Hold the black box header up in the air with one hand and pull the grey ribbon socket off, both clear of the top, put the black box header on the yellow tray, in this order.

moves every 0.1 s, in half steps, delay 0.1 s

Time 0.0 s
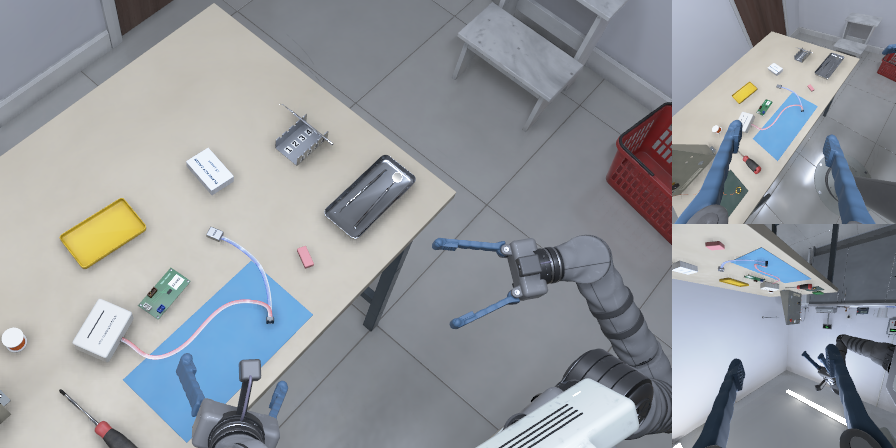C561 R576806388402507480521520404124e687847350 L491774335492573568595526483124e445778249

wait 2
L503502503500504500500
L508506508500508500500
L517510515498514499500e499504504
L526514520498520501500e499502504
L535520524498528501500e500504506
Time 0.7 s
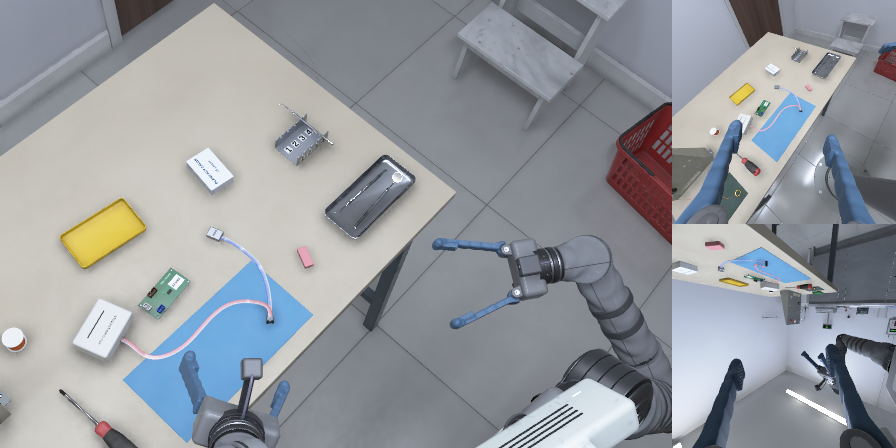C561 R576806388402507480521520404124e687847350 L492775336495573568594526480124e445778250

L544524529500534500500e500510508
L553528534501540496500e500514508
L564530537502544492500e499516510
L575532538503548488500e501518513
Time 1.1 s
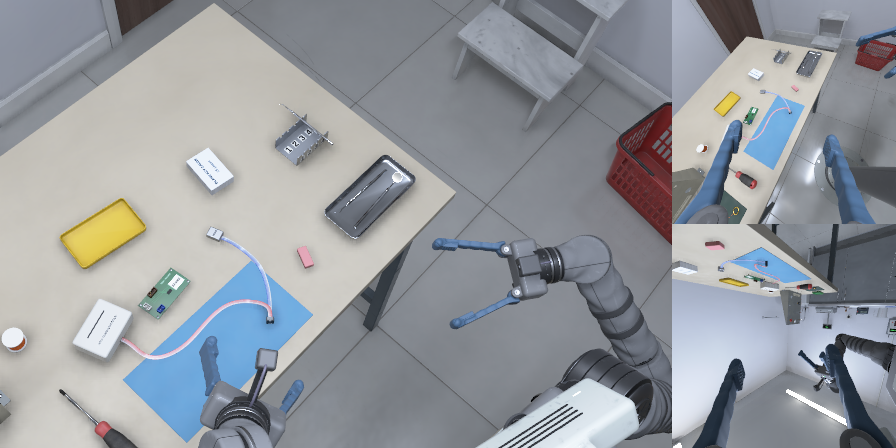C561 R576806388402507480521520404124e687847350 L499779341506574567589526463124e445779251

L585530538506552485500e501522513
L593526539510554480500e500524515
L600522536513554475500e500526515
L604516536517552469500e502528515
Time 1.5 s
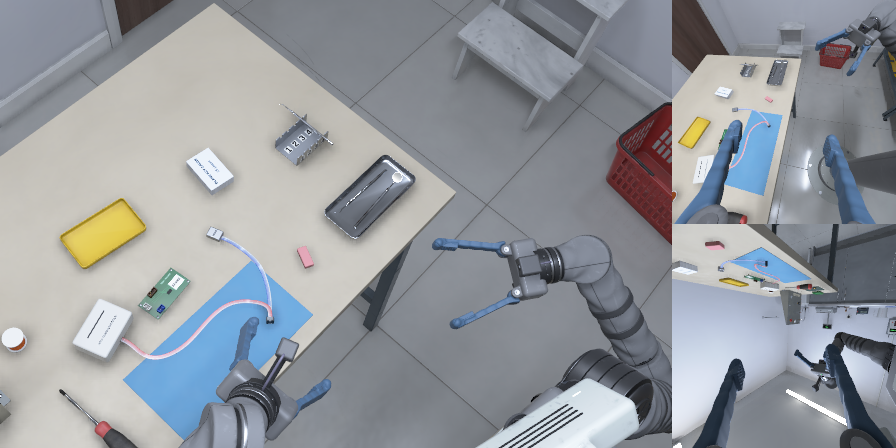C561 R576806388402507480521520404124e687847350 L512784347530571563577521439124e445782254

L604508536521546462500e503530513
L602498537523542456500e503532513
L595488539526534451500e503534513
L581480544527526447500e504534514
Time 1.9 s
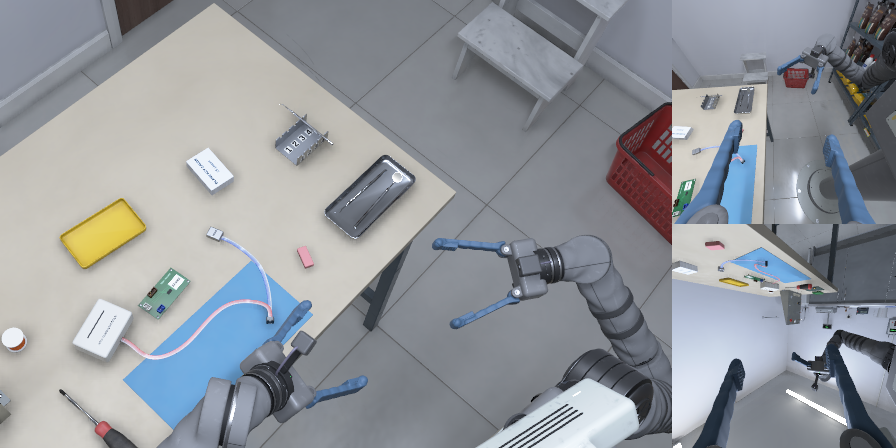C561 R576806388402507480521520404124e687847350 L530786353559557557560515422124e445786257

L565476551528514444500e505536512
L543476560526504443500e505538512
L522480571524492442500e507538512
L500490581521482446500e507538512
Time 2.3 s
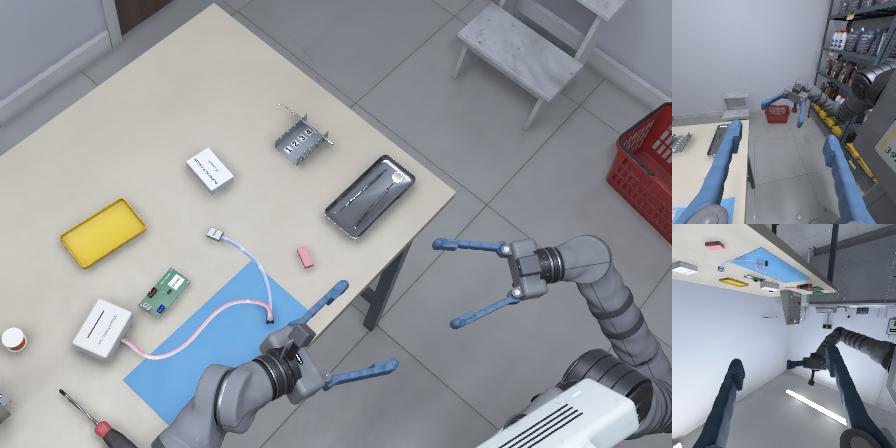C561 R576806388402507480521520404124e687847350 L541783360578531555554511417124e446791260

L478506587516470450500e507538512
L459528592512460456500e509538511
L443550592506454462500
L433574589500448471500e509534511
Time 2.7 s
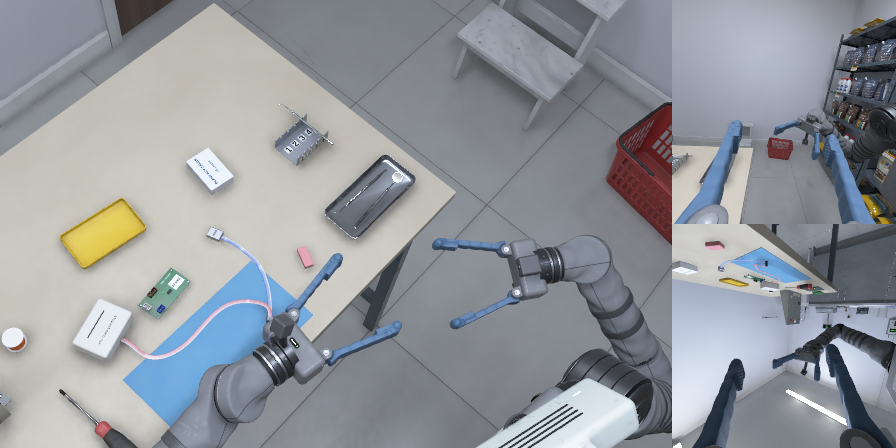C561 R576806388402507480521520404124e687847350 L540782375575498567567501425124e447797262

L425594581493446479500
L420616571487444488500
L420632556483446495500e507524510
L422642542479448500500e507524510
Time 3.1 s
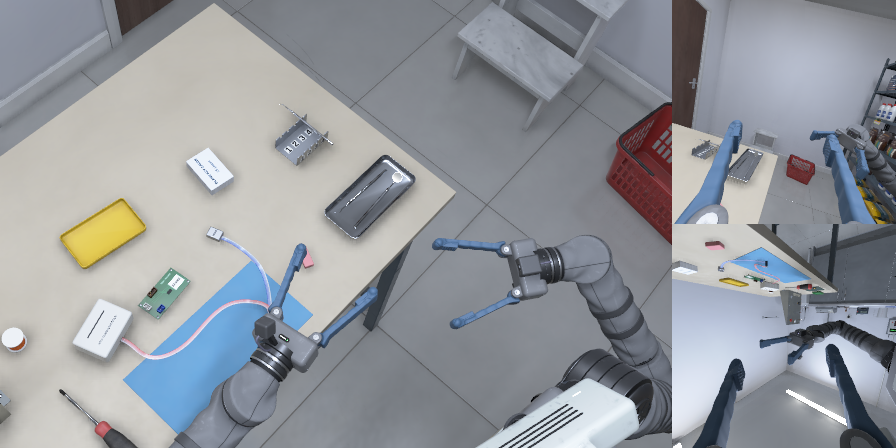C561 R576806388402507480521520404124e687847350 L529796389552491585584489448124e448803264

L426648527476450506500e507524510
L430646514474454511500e507518510
L437640501473458515500
L444632491472464517500
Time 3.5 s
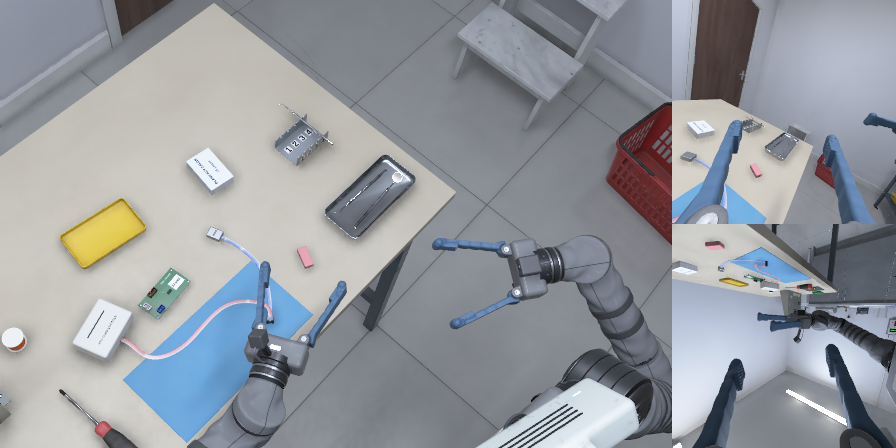C561 R576806388402507480521520404124e687847350 L517820395526502597596486475124e450807266

L452620485472470517500
L458604480475476516500
L466588480477480514500
L472570480482484514500e502504507
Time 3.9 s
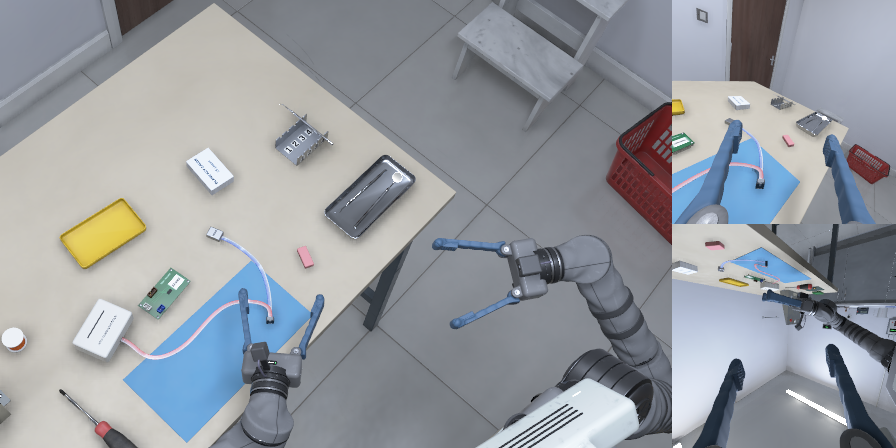C561 R576806388402507480521520404124e687847350 L508840393507518598600493495124e451810267

L482552484487488511500e502502509
L488532490
L493516494495496503500
hold
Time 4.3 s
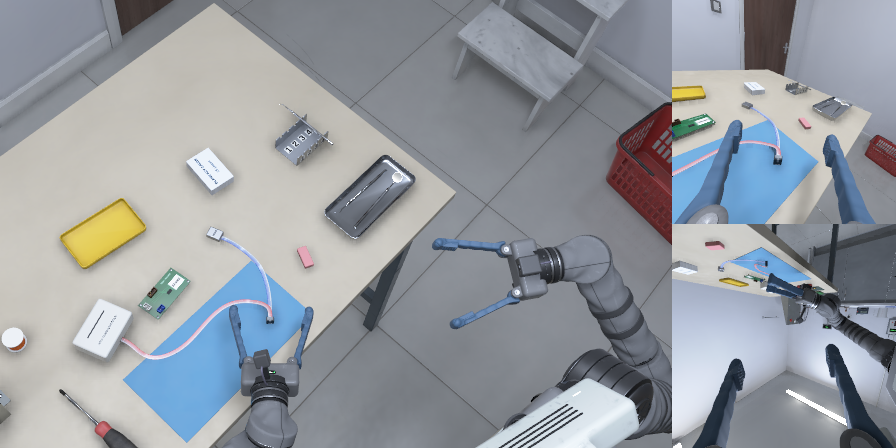C561 R576806388402507480521520404124e687847350 L504850390498526596600499502124e451811267

hold
hold
R491504502504500501497 L500502500500500500497
R478510504508498502488 L500502500500500500491
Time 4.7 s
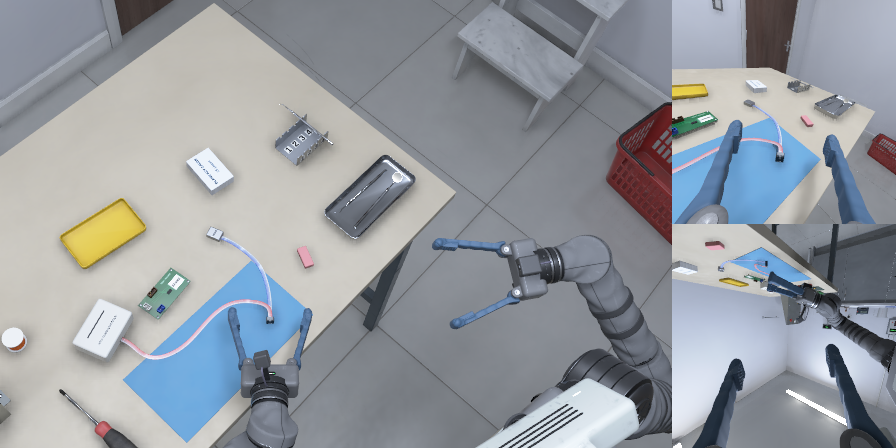C561 R576806388402507480521520404124e687847350 L504851389497527596600500503124e451811268

R457522511518498503500 L501504498
R437532518526496503477 L501504498500500500481
R417540522534496505500 L501504498
R404546525540494507484 L501506498500500500487
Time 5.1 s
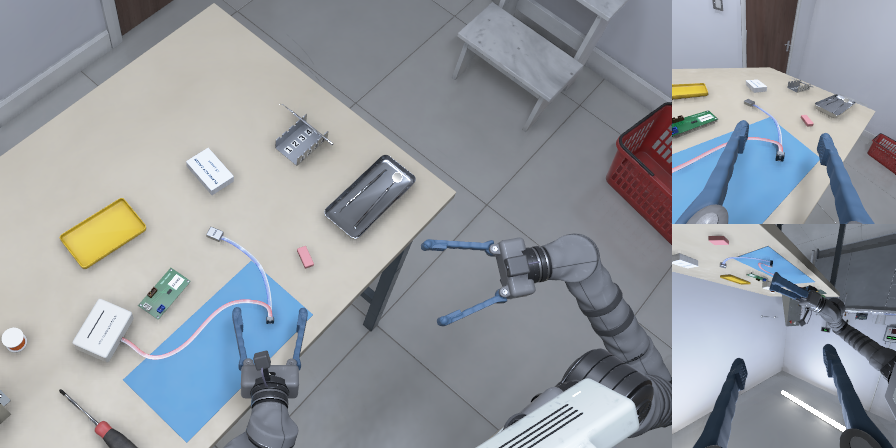C561 R570809389402507479522528407106e685848353 L504851389497527596600500503105e451811267

R397552527542494508500 L501506496
R393554526544494506488 L499508496500500500484
R392554528546494507500 L499508496
R391554527546494507489e422518557 L500510494500500500483
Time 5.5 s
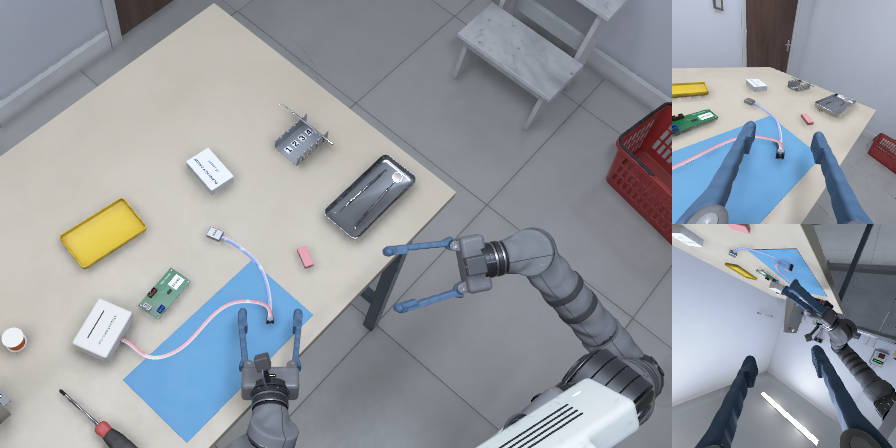C561 R553817393403508477524550417077e676851364 L504852389497527596600500503077e452812267

R391554527546494507500e417520551 L502512494
R391554527544494506489 L502512494500500500486
R391554527544494506500 L502510494
R392554528546494507488 L500510494500500500491
